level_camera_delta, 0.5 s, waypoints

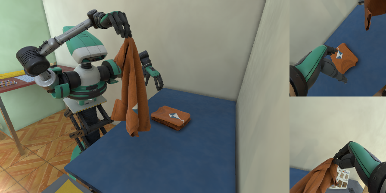R -68 21 642, 51 71 -49, 51 -71 -49, 0, tips 16 38 125, 22 51 126, 4 48 126, -12 47 122, -27 49 109. L 53 357 957, 0 100 0, -71 0 70, 96, tips 15 12 123, 21 -106 124, 4 -106 125, -12 -107 122, -28 -104 102. Base. Camera 585, 0 41 91, 100 -1 0

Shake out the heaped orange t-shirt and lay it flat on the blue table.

R500500500t507548470i495471485m501486492r500500500l500500500 L500500500
